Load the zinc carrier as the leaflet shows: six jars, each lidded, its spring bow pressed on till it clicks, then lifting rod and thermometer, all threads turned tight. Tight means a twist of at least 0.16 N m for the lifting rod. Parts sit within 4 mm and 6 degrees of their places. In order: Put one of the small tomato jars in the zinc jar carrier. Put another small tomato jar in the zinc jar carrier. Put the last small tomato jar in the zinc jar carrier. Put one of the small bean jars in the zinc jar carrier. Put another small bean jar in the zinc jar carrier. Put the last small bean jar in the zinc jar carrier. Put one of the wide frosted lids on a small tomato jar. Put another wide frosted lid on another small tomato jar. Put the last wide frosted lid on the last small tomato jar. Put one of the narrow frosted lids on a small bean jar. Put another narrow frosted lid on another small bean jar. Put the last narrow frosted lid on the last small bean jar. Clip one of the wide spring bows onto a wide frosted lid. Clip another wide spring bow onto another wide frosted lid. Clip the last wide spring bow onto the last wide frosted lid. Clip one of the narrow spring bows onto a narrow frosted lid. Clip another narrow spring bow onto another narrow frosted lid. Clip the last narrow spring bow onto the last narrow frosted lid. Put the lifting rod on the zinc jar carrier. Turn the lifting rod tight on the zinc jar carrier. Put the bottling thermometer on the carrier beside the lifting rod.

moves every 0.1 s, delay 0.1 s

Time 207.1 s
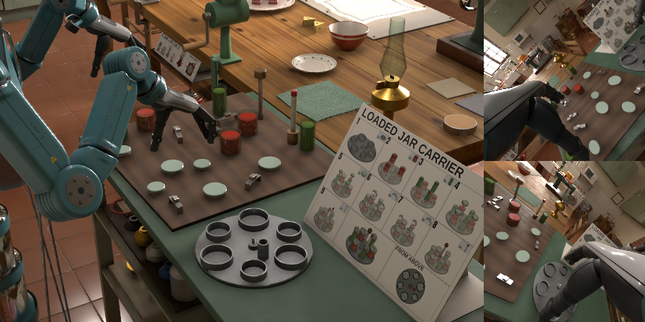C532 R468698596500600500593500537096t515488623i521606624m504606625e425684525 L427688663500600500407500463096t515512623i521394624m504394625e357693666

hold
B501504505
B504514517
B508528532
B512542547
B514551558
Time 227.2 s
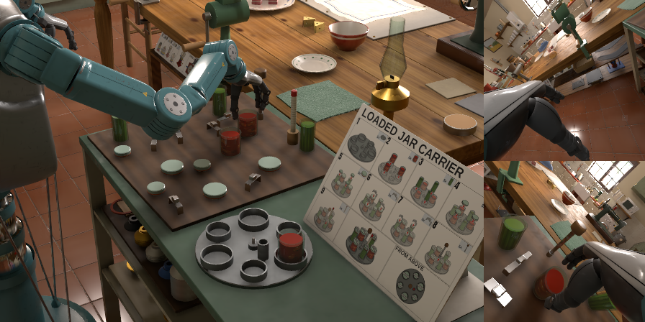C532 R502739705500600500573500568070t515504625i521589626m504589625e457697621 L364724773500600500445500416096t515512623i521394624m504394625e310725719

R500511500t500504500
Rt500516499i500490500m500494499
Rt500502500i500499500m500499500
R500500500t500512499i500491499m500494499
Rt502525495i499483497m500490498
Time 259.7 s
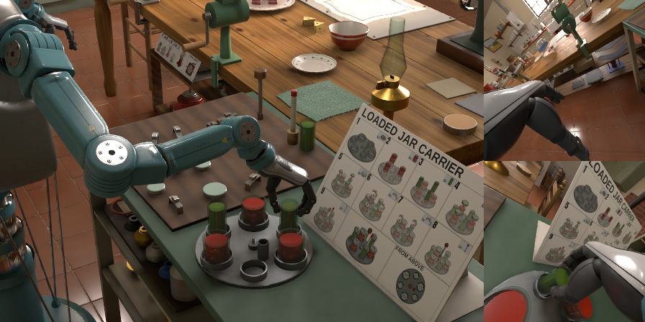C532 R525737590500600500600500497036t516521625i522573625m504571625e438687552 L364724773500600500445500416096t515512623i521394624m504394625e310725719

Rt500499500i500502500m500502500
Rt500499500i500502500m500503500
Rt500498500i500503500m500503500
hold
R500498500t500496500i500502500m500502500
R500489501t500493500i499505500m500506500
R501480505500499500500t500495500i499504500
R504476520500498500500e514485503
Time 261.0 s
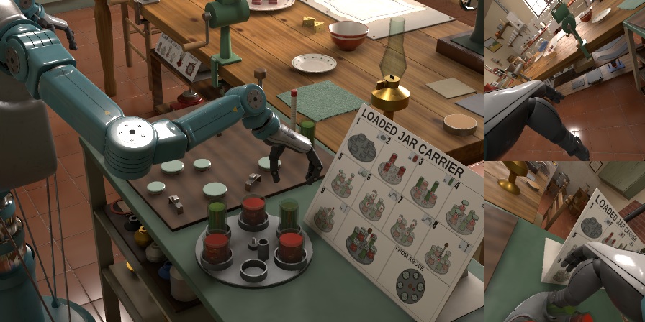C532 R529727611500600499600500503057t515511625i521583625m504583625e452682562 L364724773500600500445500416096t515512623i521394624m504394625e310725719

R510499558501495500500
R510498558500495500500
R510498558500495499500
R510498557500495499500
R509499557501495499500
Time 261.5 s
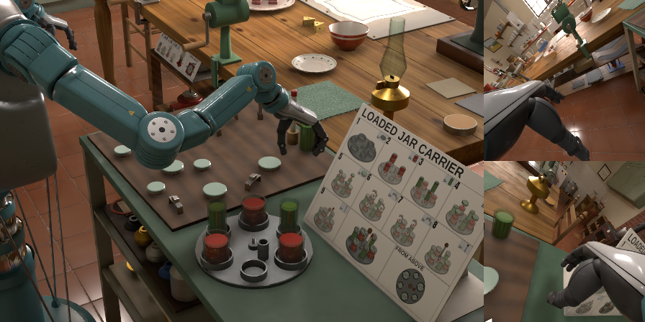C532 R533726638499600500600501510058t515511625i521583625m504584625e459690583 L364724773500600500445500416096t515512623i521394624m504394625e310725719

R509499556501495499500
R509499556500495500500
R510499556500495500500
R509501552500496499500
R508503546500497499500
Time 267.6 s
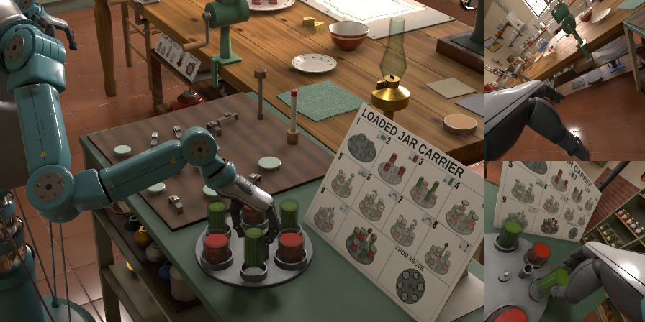C532 R505730557500600500596500472035t515522624i521573625m504571625e413699547 L364724773500600500445500416096t515512623i521394624m504394625e310725719

R500505500
R499510500
R499513500
R500513500
R500512500
R500510500t502525493i500484496m500491497
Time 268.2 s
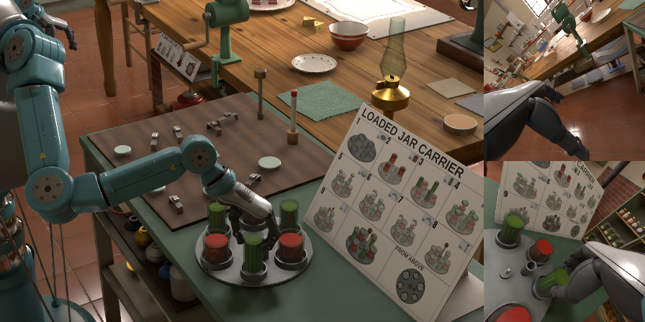C532 R505735557500600500596500472035t515522624i521573625m504571625e412700547 L364724773500600500445500416096t515512623i521394624m504394625e310725719

R500506501t501509498i500495499m500497499
Rt500499500i500501500m500501500
R500501500t500499500
Rt500499500i499502500m500502500
Rt500499500i500502500m500502500
Rt500497500i500503500m500503500
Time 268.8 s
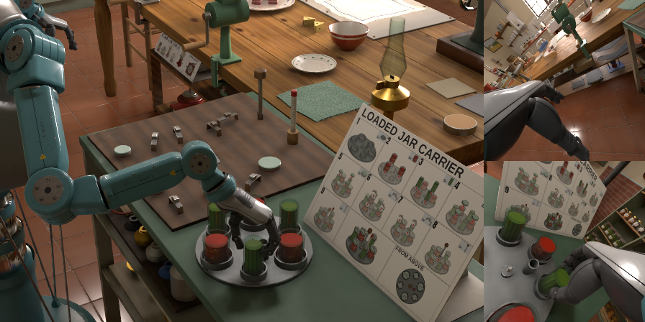C532 R505738557500600500596500472040t515519624i521575625m504573625e411701548 L364724773500600500445500416096t515512623i521394624m504394625e310725719

hold
R500498500t500496500i500503500m500503500
R500490500t500494500i500505500m500506500
R500480501i500504500
R498471507500498500500t500497500i500502500
R495467516500495500500i500501500m500502500
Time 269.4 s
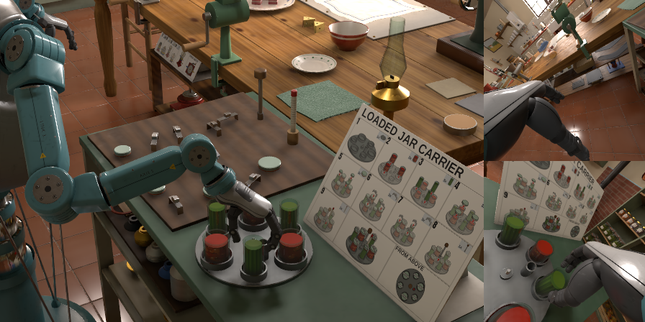C532 R505730558500600500596500472054t515512624i521581625m504581625e413699547 L364724773500600500445500416096t515512623i521394624m504394625e310725719

R491476531500491500500t500494500i500506500m500507500e503492495
R487490543500487501500t500491500i500509500m500509500
R484501550500485501500
R484506551500484500500
R484508551500484500500
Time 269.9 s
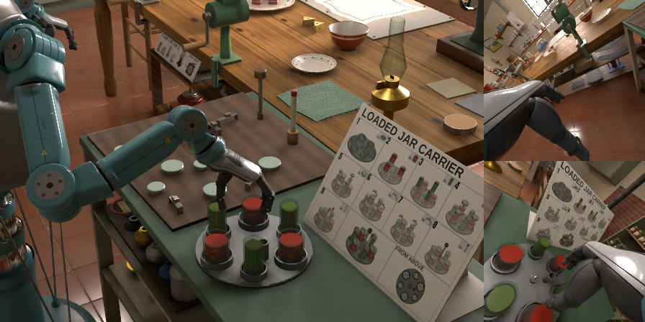C532 R499725577500600500600500492071t515504624i521589625m504589625e413698546 L364724773500600500445500416096t515512623i521394624m504394625e310725719

R484509551501484500500
R485508551501484500500
R485508551501484500500e512500504
R485508551500485501500e516499504
R484510551500485501500e518500507
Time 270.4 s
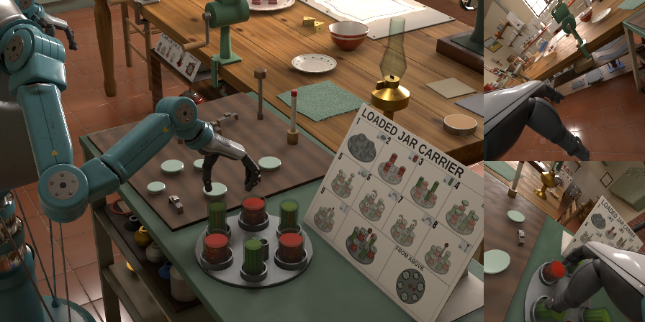C532 R490730606500600499597500523072t515503624i521590625m504590625e418699549 L364724773500600500445500416096t515512623i521394624m504394625e310725719

R484511550501485500500e518502509
R485514548501485500500e518504511
R487518541501487500500
R490521532501490500500
R494522519501494500500
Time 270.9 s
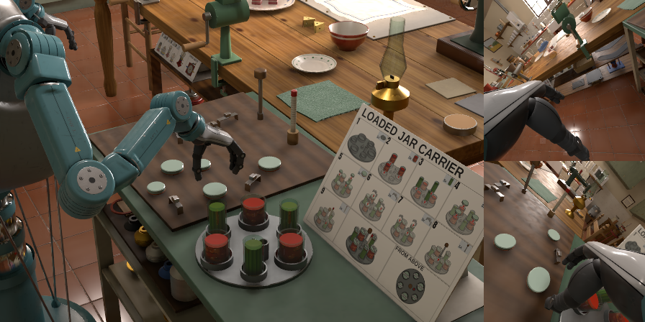C532 R484737627500600499590500544072t515503624i521590625m504590625e426701553 L364724773500600500445500416096t515512623i521394624m504394625e311725719

R498519509
R499511502
hold
hold
R500500500
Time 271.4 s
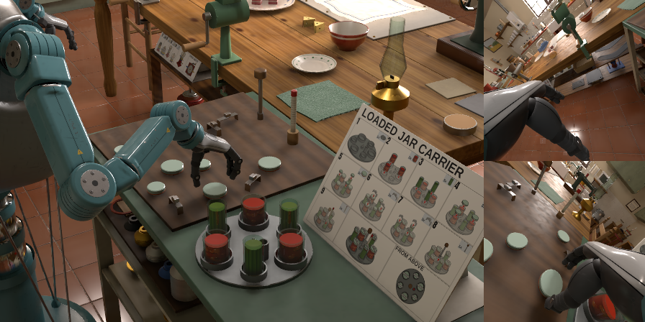C532 R483743631500600500588500547072t515503624i521590625m504590625e425704556 L364724773500600500445500416096t515512623i521394624m504394625e311725719

hold
R501502500
R501504500
R501505500500499501500
R500506500
R500506500
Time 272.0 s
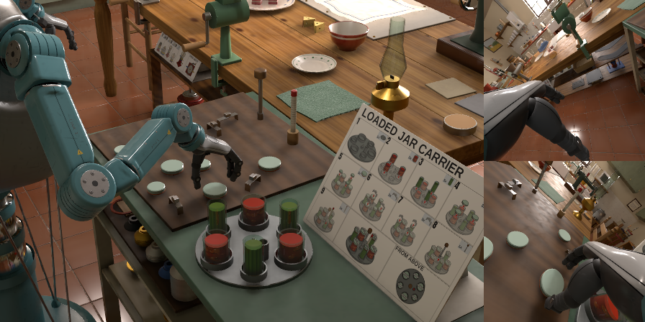C532 R483745631499600500588500548072t515503624i521590625m504590625e425704556 L364724773500600500445500416096t515512623i521394624m504394625e311725719

R500506500
R500506500
R500506500
R500506500
R500506500
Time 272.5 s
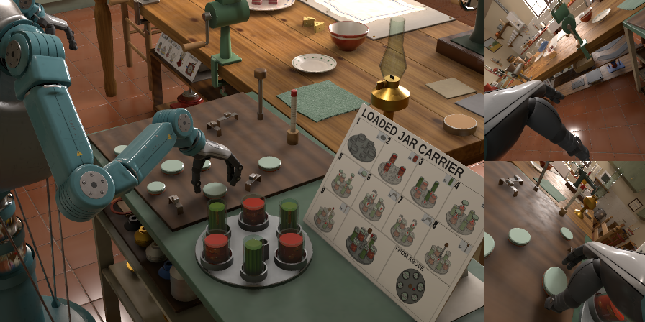C532 R483748631499600500588500548072t515503624i521590625m504590625e424705556 L364724773500600500445500416096t515512623i521394624m504394625e311725719

R500506500
R500505500
R500505500
R500506500
R500507500
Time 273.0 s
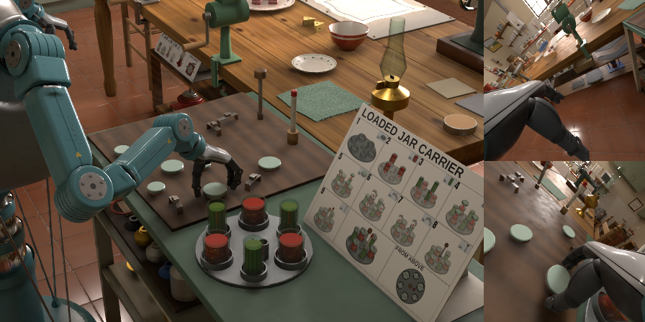C532 R483751631499600500588500548072t515503624i521590625m504590625e423706557 L364724773500600500445500416096t515512623i521394624m504394625e311725719

R500506500
R500506500
R500500500
Rm500502501
hold
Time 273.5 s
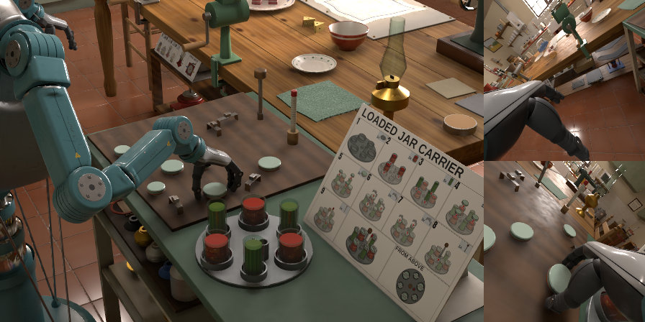C532 R483752631500600500588500548072t515503624i521590625m504590625e423706557 L364724773500600500445500416096t515512623i521394624m504394625e311725719

hold
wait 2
R500498499t500503500i500496500m500498500
R500496499t500506501
Rt501521499i500486500m500493499
Rt502538493i499475497m500487498
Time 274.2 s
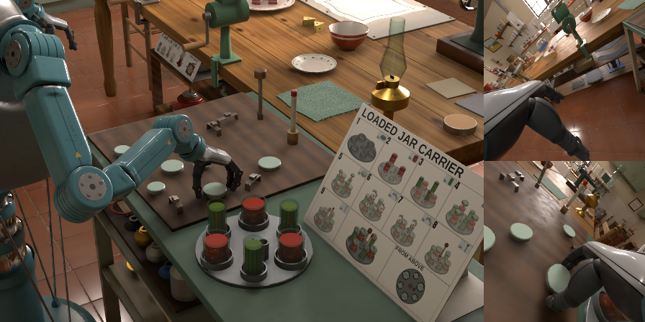C532 R483751631500600500588500548066t515507625i521586625m504588625e423706557 L364724773500600500445500416096t515512623i521394624m504394625e311725719

Rt500499499i500497500m500496500
Rt500494500m500496501
Rt501515498i500489499m500496500
Rt503535492i499479496m500490498
Rt504544486i499472494m501487497
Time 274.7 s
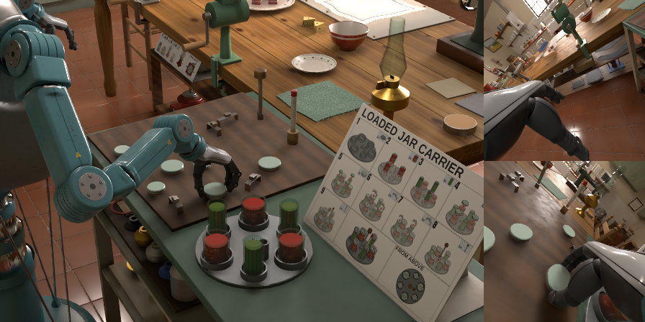C532 R483751631499600500588500548051t515514624i521581625m504580625e423706557 L364724773500600500445500416096t515512623i521394624m504394625e311725719

R500498500i499471493
R501490499
R503481496500501500500t503538488i499473494m500488497
R509474489500503500500t503533491i499477496m500490498
R516471480500506500500t502527493i499481497m500493498
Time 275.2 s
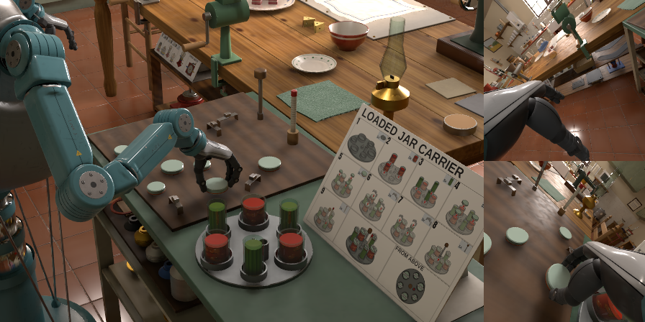C532 R484746629499600500588500547049t515516624i521581625m504580625e424704556 L364724773500600500445500416096t515512623i521394624m504394625e311725719

R523471471500508500500t502521496i500485498m501495499
R527474466500509500500t501517497i500487499m501496499
R529478462499510500500t501515498i500488499
R530482462499510500500t501516497i499487498m500495499
R528489465500509500500t502523496i499483498m500493499
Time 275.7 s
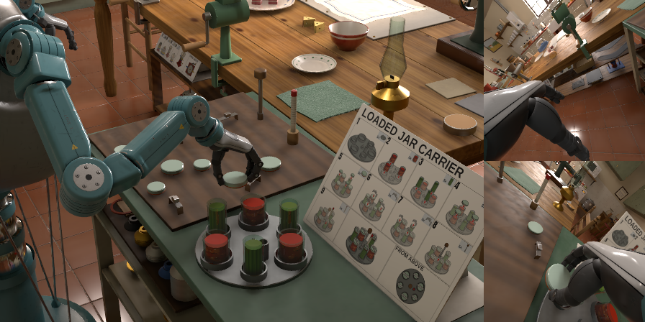C532 R498732611499600500595501531050t515515624i522581625m504580625e427697551 L364724773500600500445500416096t515512623i521394624m504394625e311725719

R524496470500508499500t503532492i499478496m500490498
R516504479499505499500t504535490i499475495m500489498
R509509489499503500500
R504508496i499476495
Rt503532491
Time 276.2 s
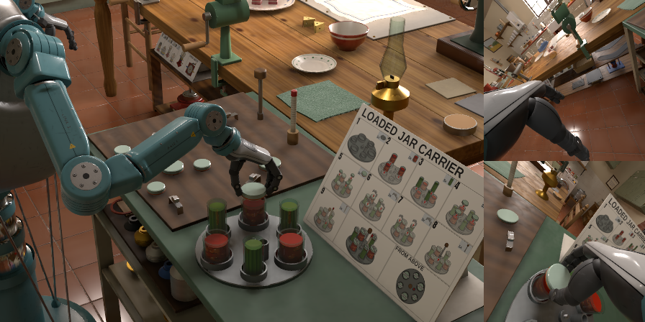C532 R506733602499600500597501523049t515516624i521581625m504580625e427697550 L364724773500600500445500416096t515512623i521394624m504394625e311725719

Rt502530492i499479496m501491498
Rt502526494i499482497m501492498
Rt502524495i499483498m501493499
Rt502522496i499484498m500494499
Rt502521496
Rt501520496
R499499501t502522496
Rt502526494i499480497m501492498
Rt502530493i499478496m501491498
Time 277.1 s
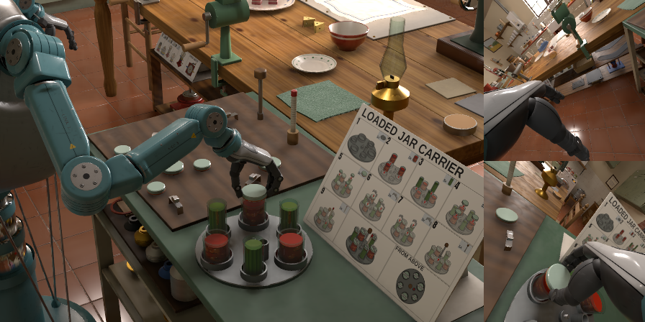C532 R506733602500600500597501523050t515516624i521581625m504580625e426697550 L364724773500600500445500416096t515512623i521394624m504394625e311725719

Rt502531492
hold
R500502499t503530492
R500505498
R500508498
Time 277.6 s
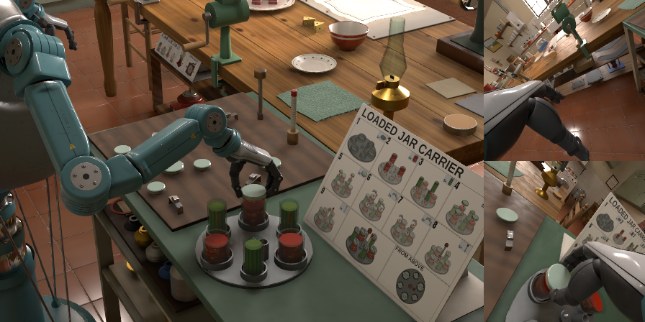C532 R506734602499600500597501523049t515516624i521581625m504580625e426697550 L364724773500600500445500416096t515512623i521394624m504394625e311725719

R500507499t502528493i500479496
R500506500t502527494i500480497m500492499
R500505500t502525495i499481497
R500504500t501513498i499490499m500496499
Rt500501500i499500500m500500499
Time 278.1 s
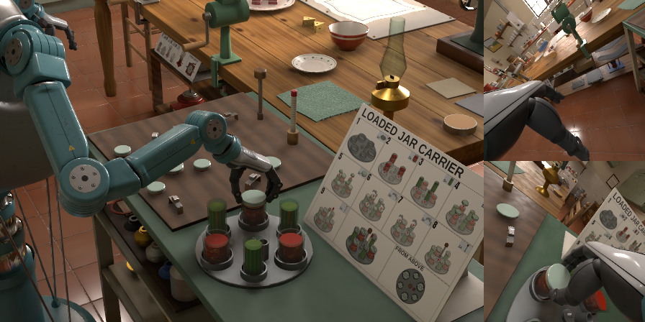C532 R506737601500600500597501523050t515516624i521581625m504580625e425698551 L364724773500600500445500416096t515512623i521394624m504394625e311725719

Rt500499500i500501500m500501500
Rt500499500i500502500m500502500
Rt500499500i500502500m500502500
Rt500498500i500503500m500503500
Rt500497500i500503500m500503500
Rt500496500i500502500m500501500
R500494502t500493500i500505500m500504500
R501485506i500503500m500504500
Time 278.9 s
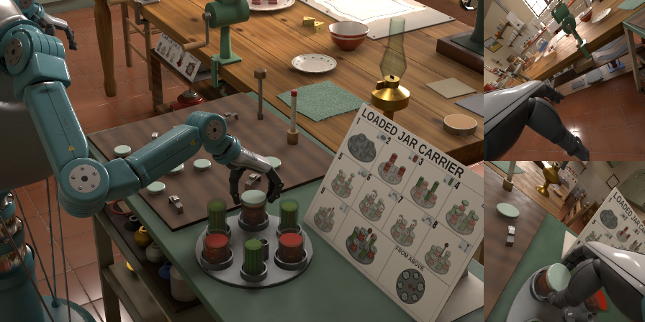C532 R505737601499600500597501523060t515510624i521586625m504584625e425698551 L364724773500600500445500416096t515512623i521394624m504394625e311725719

R503482518i500501500
R506488535
R509496548t500497500i500501500m500503500
R510503553i500502500
R510508555
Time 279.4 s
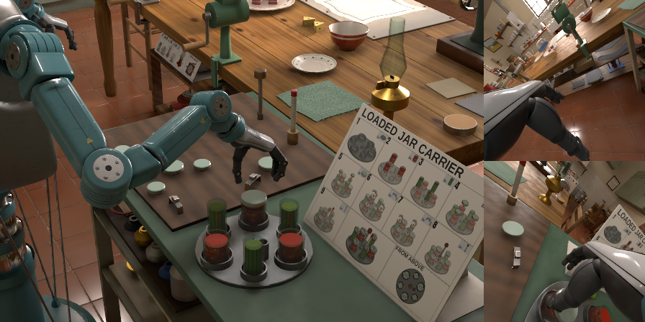C532 R508732617499600500597501523070t515504624i521589626m504589625e435696556 L364724773500600500445500416096t515512623i521394624m504394625e311725719

R509511556501500499500
R509512557
R509512557
R509511554
R508512549
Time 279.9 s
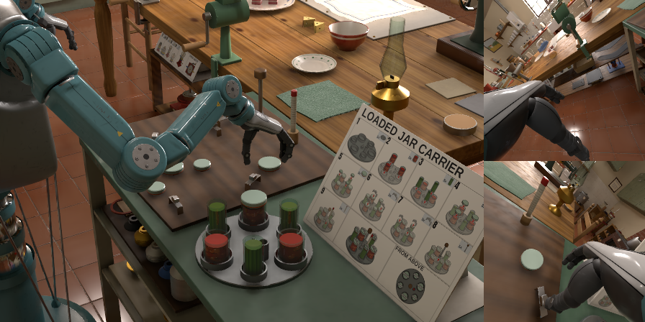C532 R513738646500600500597500523072t515503624i521590626m504590625e448702578 L364724773500600500445500416096t515512623i521394624m504394625e311725719

R506512539
R504512527
R502509515
hold
hold
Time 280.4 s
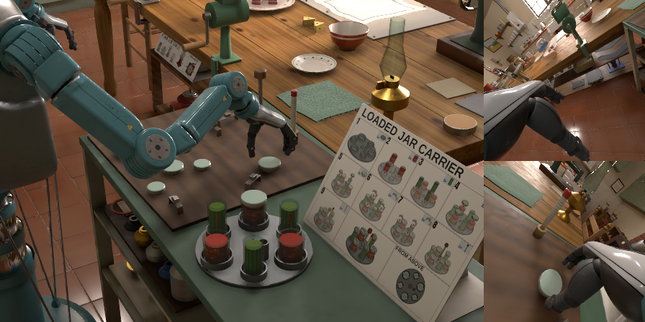C532 R516743661500600500597500523072t515503624i521590626m504591625e450706596 L364724773500600500445500416096t515512623i521394624m504394625e311725719

hold
hold
hold
R501509500
R501518500t500502500i500498500m500497500
R500521500t501504500m500498500
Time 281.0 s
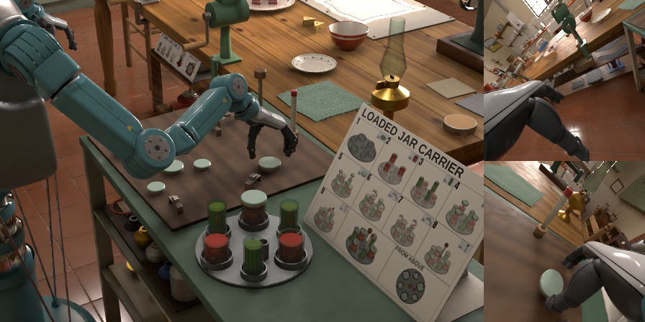C532 R516745661500600500597500523072t515503624i521590626m504590625e450706596 L364724773500600500445500416096t515512623i521394624m504394625e311725719

R500517500t501520499i499487500m500493500
R500510500t500503500i500497500m500497500
R500504500t501514499i500490499m500493499
Rt500493500i500503500m500501500
Rt500498500i500501500m500498500
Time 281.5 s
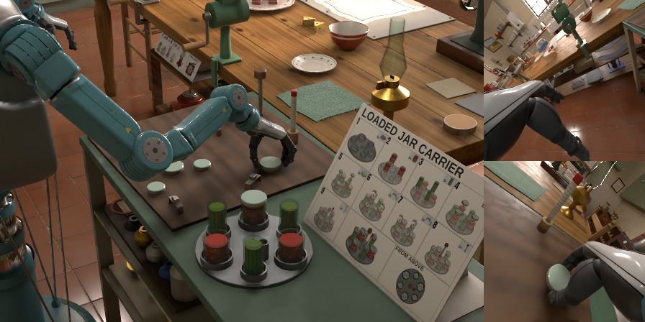C532 R516751661500600500597500523053t515514624i521582625m504583625e449708596 L364724773500600500445500416096t515512623i521394624m504394625e311725719

Ri500501500m500496501
Ri500501500
Ri500501500m500495500
Rt501518498i500489499m500496499
Rt502536491i499476496m501490497
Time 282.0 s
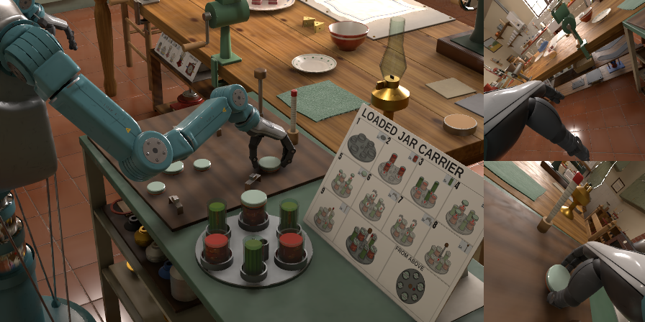C532 R516751661500600500597500523053t515513624i521582625m504579625e448708596 L364724773500600500445500416096t515512623i521394624m504394625e311725719

R500498500t504548483i499468492m501485495
R500489500t504545484m501484495
R500478498t504545484i499468492m501481495
R502470487t504541487i499470493m501482496
R503467474t503535490i499475495m501487497
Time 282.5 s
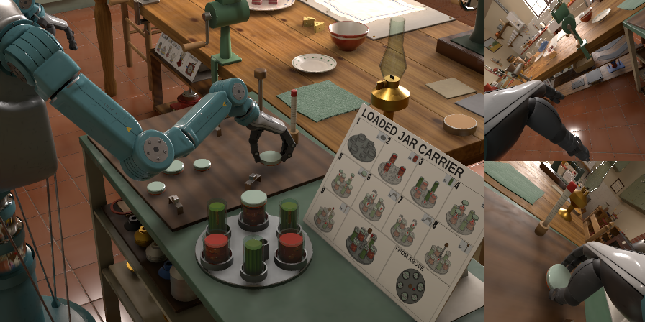C532 R516743659500600500597500523049t515516624i521580625m504579625e450706594 L364724773500600500445500416096t515512623i521394624m504394625e311725719

R504472460t502528493i499481497m501490498
R505479451t501521496i499486498m501493499
R505485445t501514498i499490499m500495499
R505488444t500511498i499492499m500496499
R506489444m500494499e491477456
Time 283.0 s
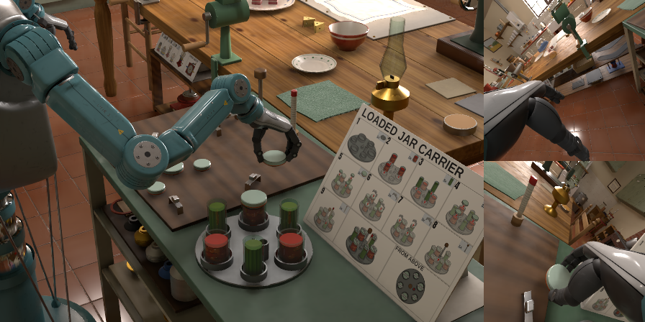C532 R518733637500600501597499523050t515514624i521580625m504579625e449701578 L364724773500600500445500416096t515512623i521394624m504394625e311725719

R506489445t501518497i499488498m501492498
R506488445t502529494i499482497m501489497
R505489445t503538489i499476495m501486496
R505489445t503539489
R506489444i499476495
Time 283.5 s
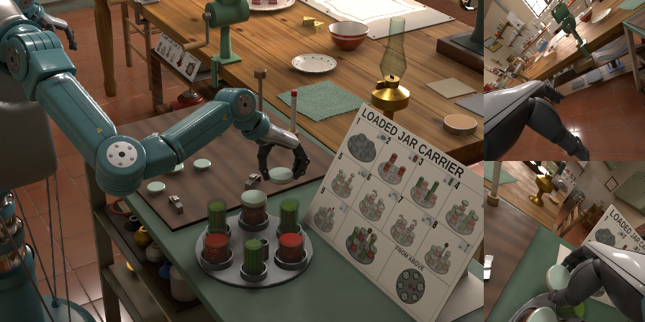C532 R521728608500600501597500523049t515515624i521580625m504578625e442690558 L364724773500600500445500416096t515512623i521394624m504394625e310725719

R506489444t503536490
R506490444t503533491i499479496m501488497
R505493444t502529494i499482497m501489498
R505498446t502525495i499484498m501490498
R504511457t502523496i499486498m501491498
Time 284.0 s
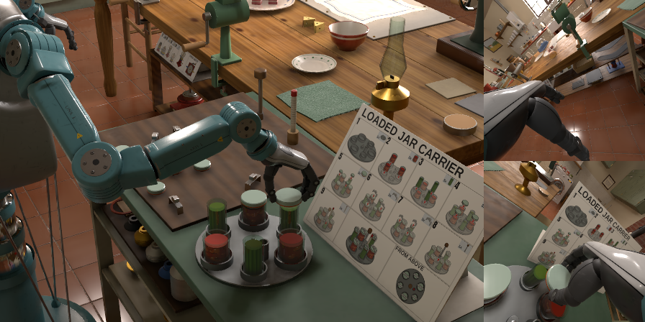C532 R524723579500600501597500523049t515515624i521580625m504579625e434689550 L364724773500600500445500416096t515512623i521394624m504394625e310725719

R503523470t502521496i499487498m500492498
R502525484t501520497i499488499
R501521495t501522496i499486498
R500512500t502527494i499483497m501490498
Rt502530493i500481497m501489498
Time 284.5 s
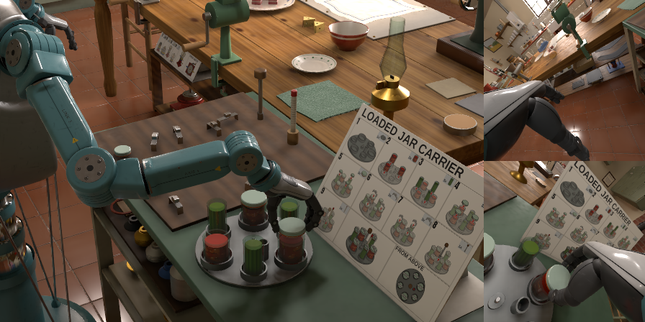C532 R525733568500600501597500523050t515514624i521580625m503579625e432692550 L364724773500600500445500416096t515512623i521394624m504394625e311725719

Rt502532492i500480496m501488497
Ri499480496
hold
R500501500t502529494i499482497m501489498
R499504500t502528494i499483497m501490498
R499507500t502526495i499484498
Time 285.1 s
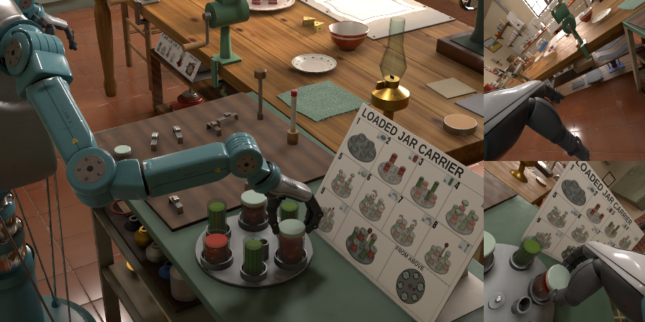C532 R525734568500600500597500523049t515515624i522579625m504578625e431692550 L364724773500600500445500416096t515512623i521394624m504394625e310725719

R500507500t502524496i499485498m501491498
R500506500t501523496i499486498
R500505500t501522496i499487498m501492498
R500504500t501511498i499493499m500496499
Rt500501500i500499500m499500500
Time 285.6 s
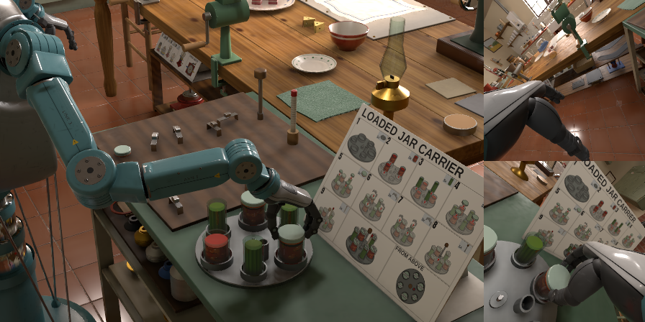C532 R525737568500600500597500523050t515514624i522580625m504579625e431693551 L364724773500600500445500416096t515512623i521394624m504394625e310725719

Rt500499500i500501500m500501500
Rt500499500i500502500m500502500
Rt500499500i500502500m500502500
Rt500498500i500503500m500503500
Rt500496500i500503500m500503500
Ri500502500
R500494500t500494500i500505500m500505500
R500483500m501505500
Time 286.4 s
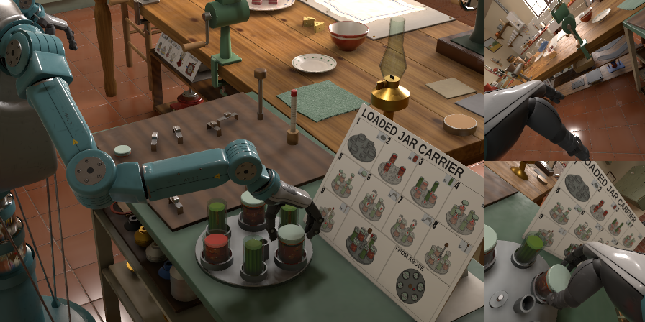C532 R525737568500600500597500523061t515508624i522585625m503584625e431693551 L364724773500600500445500416096t515512623i521394624m504394625e310725719

R495474506499497500500t500496500i500504500m501505500
R487471516499493500500t500497500i499503500m500504500
R478477528500488501500
R470489538501484501500t500499500
R466499544500482500500
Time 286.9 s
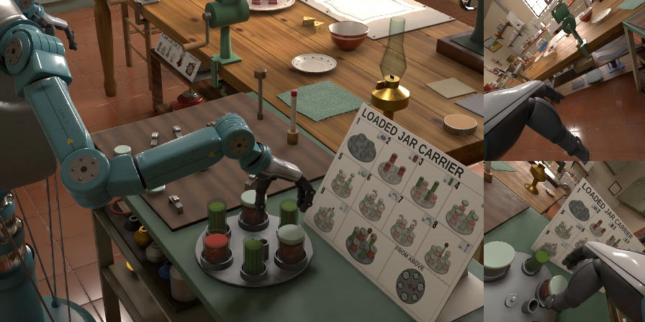C532 R519726577500600500594500535072t515503624i521590626m504590625e429691548 L364724773500600500445500416096t515512623i521394624m504394625e310725719

R464504546500481500500
R464506546500480501500
R464507545501480501500
R464508546501481501500
R464507546501481501500
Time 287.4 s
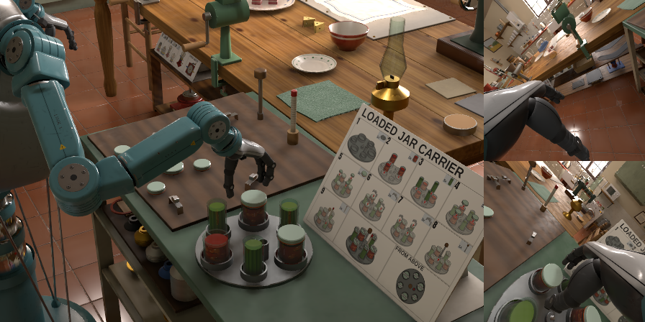C532 R500728600501600499577500564072t515503624i521590626m504590625e423695548 L364724773500600500445500416096t515512623i521394624m504394625e310725719

R464507546501481501500
R464507545501480500500e505498501
R465507545500480500500e509497502
R465507545500481500500
R465506546501481501500
